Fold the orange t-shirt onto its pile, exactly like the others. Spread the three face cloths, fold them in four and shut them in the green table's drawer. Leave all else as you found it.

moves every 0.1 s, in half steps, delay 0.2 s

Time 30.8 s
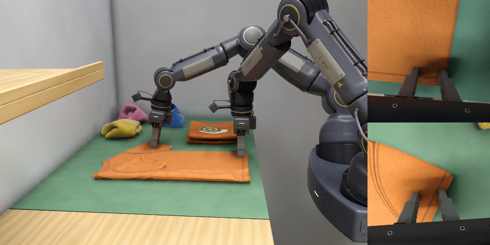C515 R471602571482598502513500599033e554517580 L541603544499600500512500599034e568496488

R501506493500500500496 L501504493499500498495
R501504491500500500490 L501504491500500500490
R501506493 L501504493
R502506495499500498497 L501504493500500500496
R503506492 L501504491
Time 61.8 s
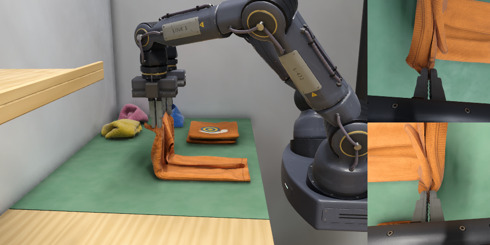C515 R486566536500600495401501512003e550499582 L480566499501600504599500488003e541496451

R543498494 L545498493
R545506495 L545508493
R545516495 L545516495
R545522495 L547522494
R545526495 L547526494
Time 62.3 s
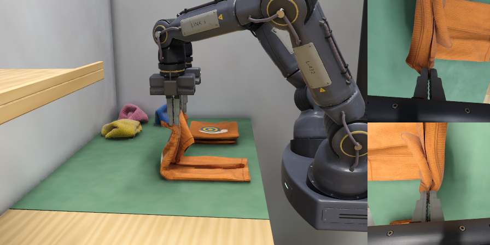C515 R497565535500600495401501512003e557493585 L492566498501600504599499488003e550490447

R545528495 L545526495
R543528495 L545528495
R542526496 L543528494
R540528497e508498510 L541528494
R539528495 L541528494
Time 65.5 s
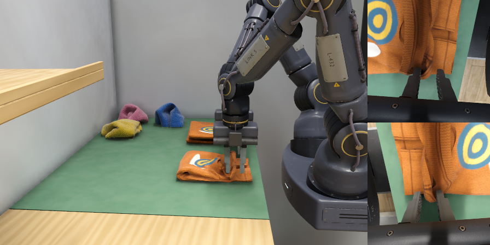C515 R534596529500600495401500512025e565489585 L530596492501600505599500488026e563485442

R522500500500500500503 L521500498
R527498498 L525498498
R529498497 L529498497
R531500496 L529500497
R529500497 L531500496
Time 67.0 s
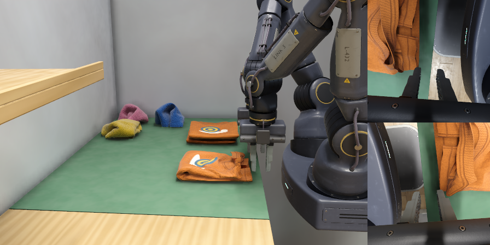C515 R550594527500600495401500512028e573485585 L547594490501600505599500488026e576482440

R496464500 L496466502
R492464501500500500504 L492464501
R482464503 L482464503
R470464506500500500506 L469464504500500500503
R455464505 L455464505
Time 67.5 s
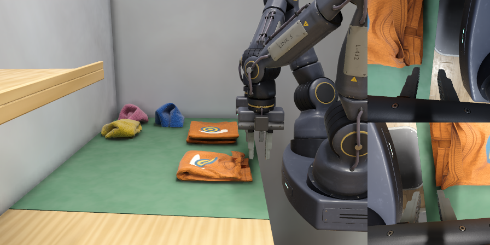C515 R548586528500600495401500512032e579483587 L545585491501600505599500488030e584481438

R447466507 L447466507
R449470508 L448472506
R459478506 L458476504
R479488502 L479486502
R494494500
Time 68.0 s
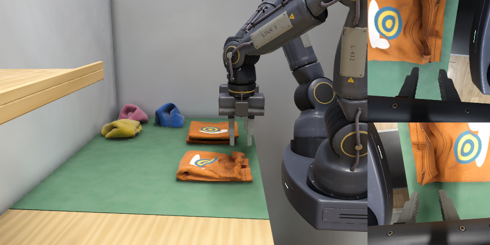C515 R536577529500600495401501512034e578484589 L532577492501600505599500488033e580481439

hold
hold
R503504497493500503500 L507512508506498500500
R502510495486502503497 L513524516514498498497
R503512492484502502500 L514532518517500500500
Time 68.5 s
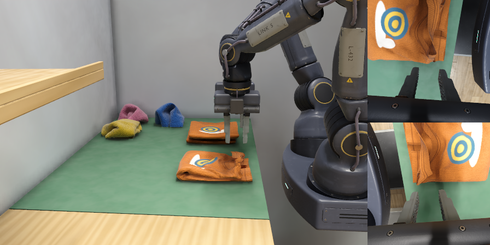C515 R534576529499600494401500512034e577484589 L531576492501600506599500488033e579482439

R503512490486500502500 L512534514515500500500
R503512492 L510540509
R504514494496500502500 L507542506
R504514494 L503538503
R503510497 L503532501
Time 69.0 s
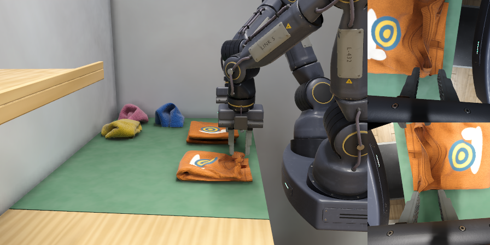C515 R534579527498599483401500512031e578484591 L533586496502599517599500489030e576482439

R503506497 L503518501
hold
hold
R501498502
L502500499500500500493
hold
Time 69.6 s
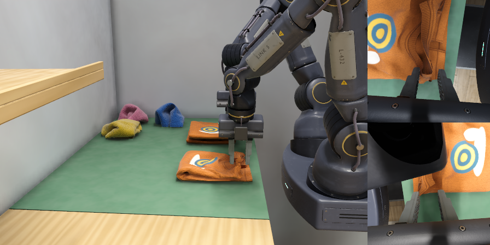C515 R535582526497598483401499512031e577485590 L534591496501599517599501489030e570483440

hold
hold
L501498502500500500492
hold
hold
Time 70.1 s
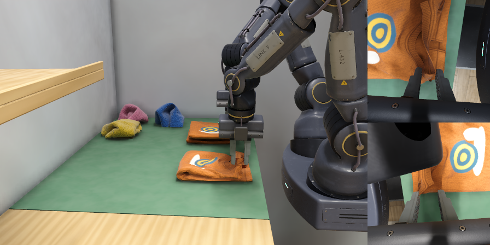C515 R534582526497598483401499512031e577485591 L534592496501599517599500489023e570483440

hold
L502500499500500500494
hold
hold
hold
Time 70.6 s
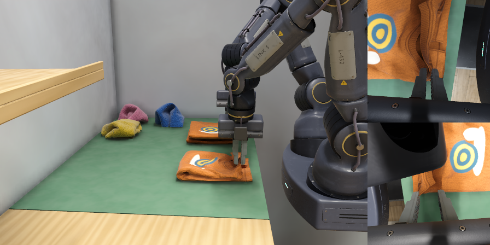C515 R534582526497598483401499512031e577485591 L534592496502599517599500489007e570483440

L503498501500500500495
hold
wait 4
L508500499
L514502497
L520504496500502500500
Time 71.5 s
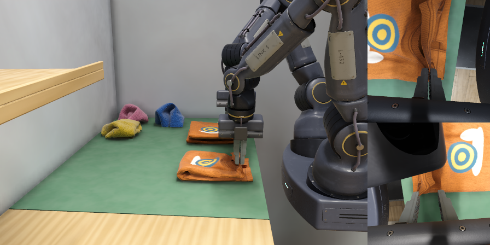C515 R534582526497598483401499512031e577485591 L534592496502599517599500489003e570483440

L520504496
L521504498
L519506499
L519510499
L518512497
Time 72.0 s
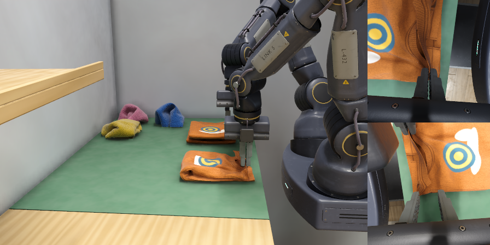C515 R534582526497598483401499512031e577485591 L538593496502599517599500488003e573483439

L516514498
L516516498
L513514499
L511510500
L506504500
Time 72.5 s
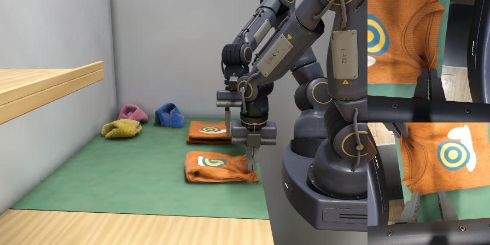C515 R534582526497598483401499512031e577485591 L542596495502599517599500488003e572483440

hold
L502500499
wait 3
L504500498500500500510
R502498499 L504500500500500500507
R504498498499498498500 L504500500
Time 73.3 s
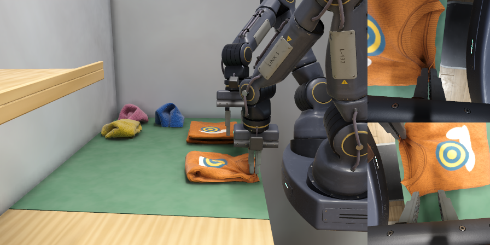C515 R534582526497598483401499512031e577485591 L543598495502599517599500488003e571483440

L504500500502500499513
L506500500
L508500499500500500512
L508500499
L509498501
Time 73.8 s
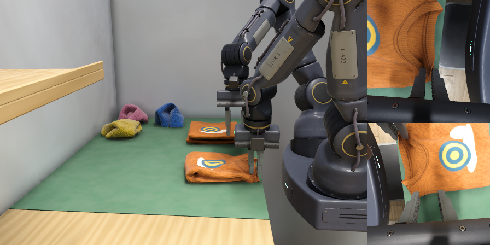C515 R535582526498598483401500512031e577485591 L544598495502598518599500488016e572483440

L513498499
R500498500 L514498498
R498498501 L516498498
R496496502 L519496499
R496496502 L517494500
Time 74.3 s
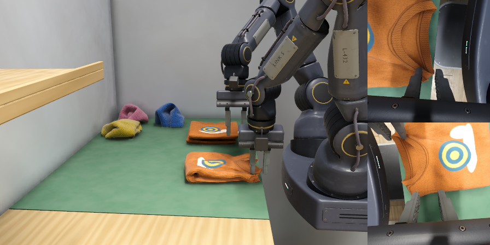C515 R535581526498598483401500512031e577485591 L547598495502598518599500488021e574482440

R496496500 L513492499500500500503
R492498501 L504486498
R490496502 L497476497500500500506
R486496503 L492466497
R484494502500500500503 L490460496500500500509
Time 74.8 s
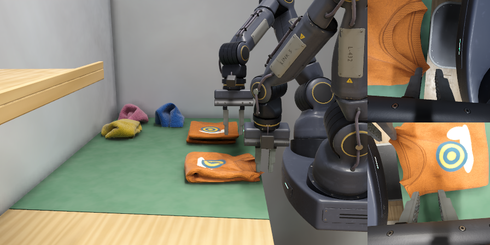C515 R533581526498598483401500511031e576485591 L550596494502598518599500488021e578482439

R482496503 L487462494
R477494503 L483464494
R473494502501500502500 L471470492
R469494504503498501500 L460474492498498501500
R462494507504496500500 L443476493496496500500
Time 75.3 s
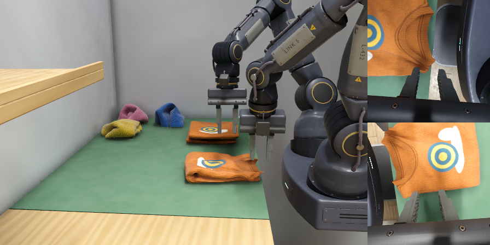C515 R528580527499598483401501511033e573486591 L546587493502598518599500488030e587481437

R455494507504494500500 L428476493494494500503
R453494506506494500500 L417476493494494500500
R453494506507494501500 L415478493494494500500
R455494505507494501500 L417480493494494500500
R459494506505494502500 L424482494494494500500
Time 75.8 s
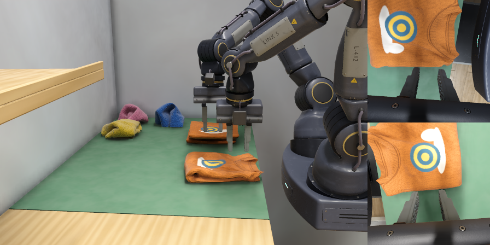C515 R517578529499599486400500508034e566489589 L529580491502599514600499492030e579482438

R467494505504496500500 L440486496494496502500e453514502
R478496505504498500500 L456490498496496502500e464512502
R488498503503498501500 L475494497
hold
R503498501
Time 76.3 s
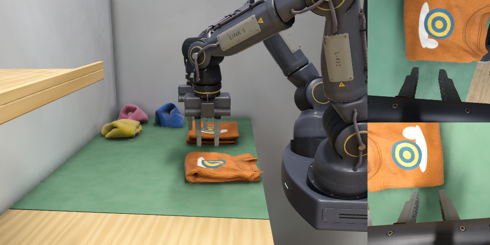C515 R507577530499600491400500503034e560492586 L511576489502600509600499497033e566485439

hold
R502500499 L501500502
R495506498 L491508506
R489516494497498499500 L482518509501498502500
R482522492 L472526511
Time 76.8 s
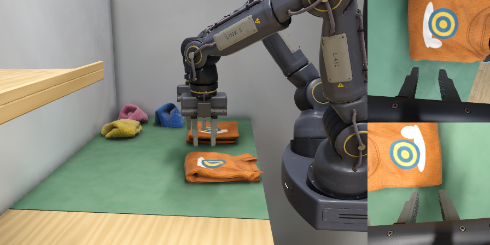C515 R506577530499600491400499503034e560492586 L510576489501600509600499497033e565485440

R480526493496498500500 L468528513503496501500
R479530491496496502500 L469532515
R484530492498496501500 L471534514503496501500
R486532493498498501500 L479536511
R491536495 L485538506
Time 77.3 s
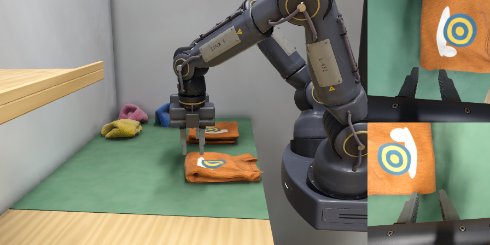C515 R501585528500599489400500500034e554496585 L502584493501599511600499499033e556488442

R497540499498500501500 L494542502501500502500
R500544500e478522505 L500544500
R501542502 L502542499
R503536501 L503536501
R502518499 L502518499
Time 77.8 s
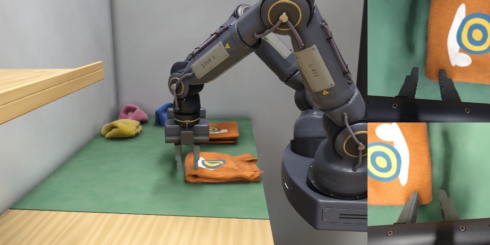C515 R499595527500599488400500500034e548501584 L499595494500599512600500500033e548492444

R502506499
hold
hold
R503500501 L501500502
R503502501 L501502502
R502504499 L503504501
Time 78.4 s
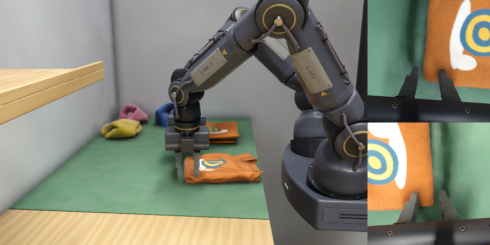C515 R499599527500599488400500500034e546503584 L499599494500599512600500500033e545494444

R502504499 L503504501
R502504499 L503504501
hold
R502504499 L503502501
R502504499 L501504502
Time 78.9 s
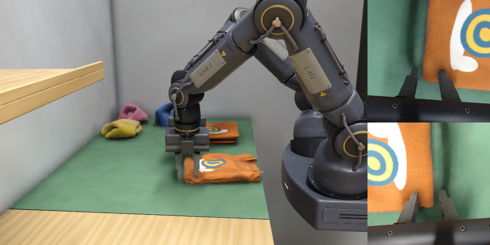C515 R499600527500599488400500500033e546503584 L499600494500599512600500500033e545494444

R503504501500500500493 L503504501500500500494
R504502500
R504500500500500500488 L506500500500500500488
R506500500
R506500500500500500491 L506500500500500500485
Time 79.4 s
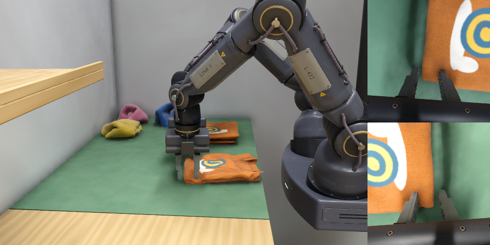C515 R499601527500599488400500500032e545504584 L499601494500599512600500500033e544495445

R504502500 L504500500
R504502500500500500494 L504502500501500502495
R506502500 L504504500
R508504499500500500496 L504502500500500500496
R507504501 L506502500
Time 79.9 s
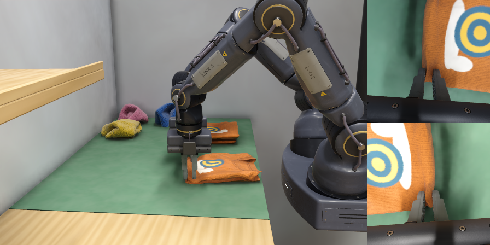C515 R500601527500599488400500500012e546503584 L500601494500599512600500500012e545494444

R507504501 L506502500
R507504501
R507504501 L506504500
hold
L504502500
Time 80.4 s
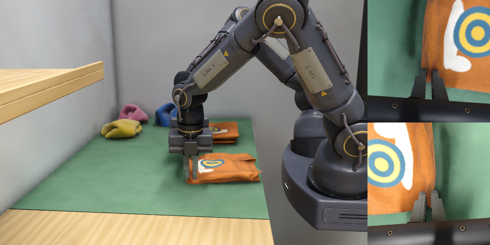C515 R501601526500599487400500500008e546503584 L501601494500599512600500500009e545494444

hold
R503502503
hold
R503504503
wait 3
L504502498
R502502504
R502500504 L504498498
R503494503 L506492498
R505486502 L506484500
R507476501 L506476500
